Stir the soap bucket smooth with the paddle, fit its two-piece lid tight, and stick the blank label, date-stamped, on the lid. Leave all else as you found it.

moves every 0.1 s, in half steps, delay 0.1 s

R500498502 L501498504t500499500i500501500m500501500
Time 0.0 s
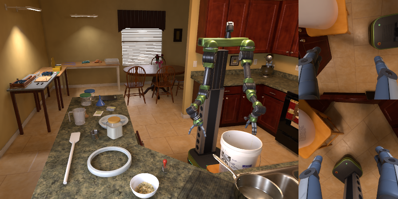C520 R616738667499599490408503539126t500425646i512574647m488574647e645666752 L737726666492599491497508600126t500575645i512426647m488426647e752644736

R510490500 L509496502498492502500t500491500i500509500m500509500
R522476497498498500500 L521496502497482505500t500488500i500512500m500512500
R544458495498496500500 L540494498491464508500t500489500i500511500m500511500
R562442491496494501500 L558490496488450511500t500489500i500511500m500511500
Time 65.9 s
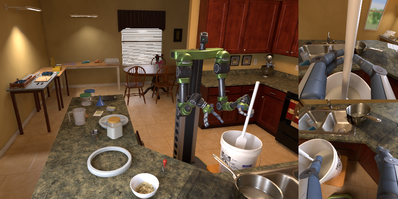C520 R627672594531564430409500459126t500425646i512574647m488574647e582691691 L689650595499517402400500502016t500517644i512485645m488484646e688687720

L495362507
L497362505496500499500
L499362504496500499500
L499362504494500499500
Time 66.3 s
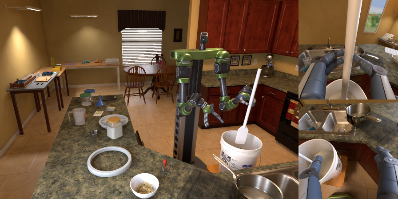C520 R627672593531564430409500459126t500425646i512574647m488574647e582691691 L688631596498516401400500502016t500517644i512485645m488484646e691684711

L501362504
L501362504494500501500
L501364504
L499376504496500501500m500521491
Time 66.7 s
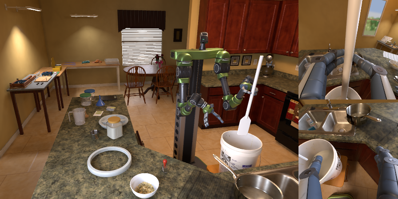C520 R627672593531564430409500459126t500425646i512574647m488574647e582691691 L689609596498513401400500502016t500517644i512485645m488484646e695676697

L499390504496500499500
L499408504
L499426504496500499500
L499448504
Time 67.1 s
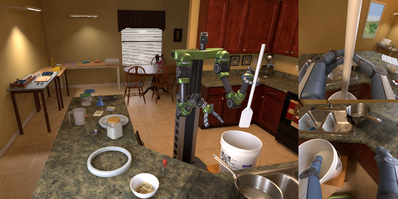C520 R627672593531564430409500459126t500425646i512574647m488574647e582691691 L689592596498511401400500502016t500517644i512485645m488484646e698666685

hold
L501486504
hold
hold
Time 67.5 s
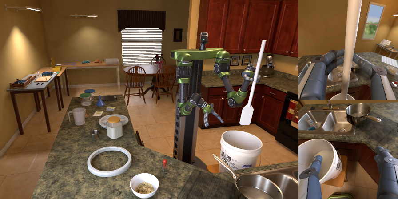C520 R627672594531564430409500459126t500425646i512574647m488574647e582691691 L689587596499510401400500502016t500517644i512485645m488484646e699662681

hold
hold
hold
hold
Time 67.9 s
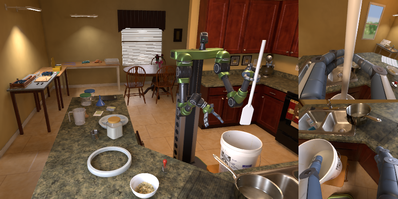C520 R627672594531564430409500459126t500425646i512574647m488574647e582691691 L689587596499510401400500502016t500517644i512485645m488484646e699662681

hold
hold
hold
hold
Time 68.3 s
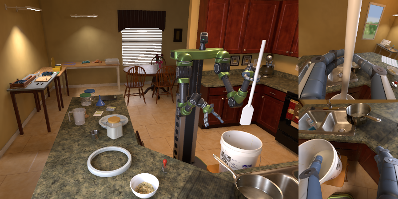C520 R627672594531564430409500459126t500425646i512574647m488574647e582691691 L689587596499510401400500502016t500517644i512485645m488484646e699662681

hold
hold
hold
hold
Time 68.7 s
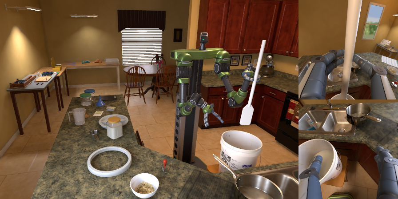C520 R627672594531564430409500459126t500425646i512574647m488574647e582691691 L689587596499510401400500502016t500517644i512485645m488484646e699662681

hold
hold
hold
hold
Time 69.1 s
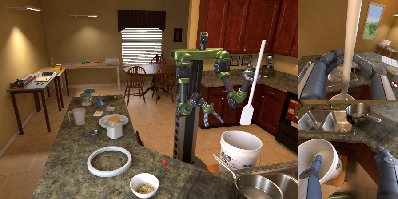C520 R627672594531564430409500459126t500425646i512574647m488574647e582691691 L689587596499510401400500502016t500517644i512485645m488484646e699662681

hold
hold
hold
hold
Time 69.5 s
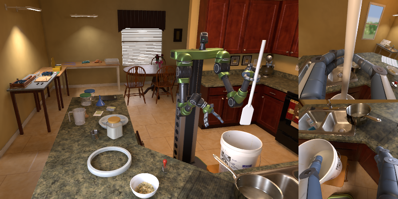C520 R627672594531564430409500459126t500425646i512574647m488574647e582691691 L689587596499510401400500502016t500517644i512485645m488484646e699662681

hold
hold
hold
hold
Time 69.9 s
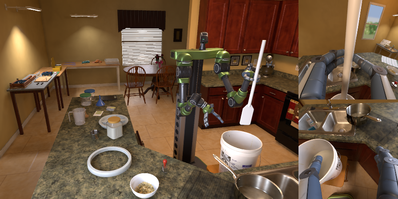C520 R627672594531564430409500459126t500425646i512574647m488574647e582691691 L689587596499510401400500502016t500517644i512485645m488484646e699662681

hold
hold
hold
hold
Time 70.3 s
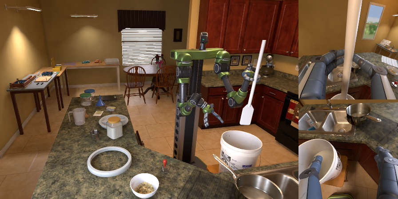C520 R627672594531564430409500459126t500425646i512574647m488574647e582691691 L689587596499510401400500502016t500517644i512485645m488484646e699662681

hold
hold
hold
hold
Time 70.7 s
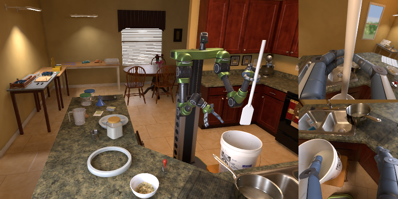C520 R627672594531564430409500459126t500425646i512574647m488574647e582691691 L689587596499510401400500502016t500517644i512485645m488484646e699662681

hold
hold
hold
Lt500475488i500521491m500522490
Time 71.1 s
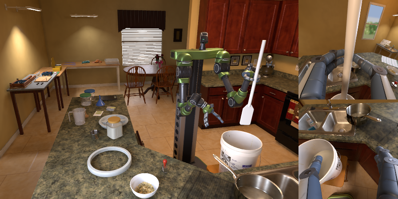C520 R627672594531564430409500459126t500425646i512574647m488574647e582691691 L689587596499510401400500502016t500517644i512485645m488484646e699662681

hold
hold
hold
hold
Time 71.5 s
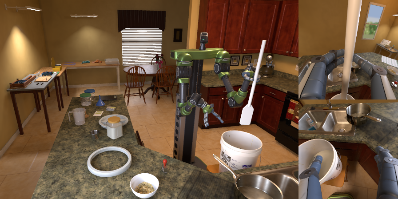C520 R627672594531564430409500459126t500425646i512574647m488574647e582691691 L689587596499510401400500502016t500517644i512485646m488485646e699662681

hold
hold
hold
hold
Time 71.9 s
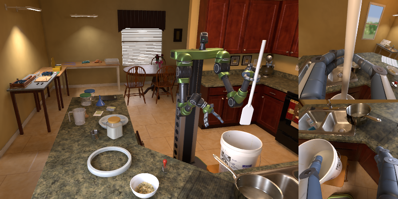C520 R627672594531564430409500459126t500425646i512574647m488574647e582691691 L689587596499510401400500502016t500517644i512485646m488485646e699662681

hold
hold
hold
hold
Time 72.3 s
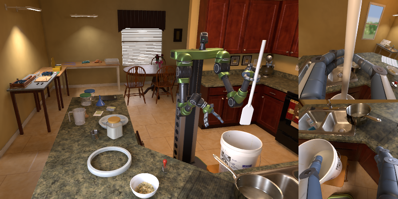C520 R627672594531564430409500459126t500425646i512574647m488574647e582691691 L689587596499510401400500502016t500517644i512485646m488485646e699662681

hold
hold
hold
hold
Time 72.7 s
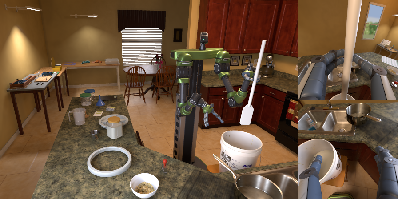C520 R627672594531564430409500459126t500425646i512574647m488574647e582691691 L689587596499510401400500502016t500517644i512485646m488485646e699662681

hold
hold
hold
hold
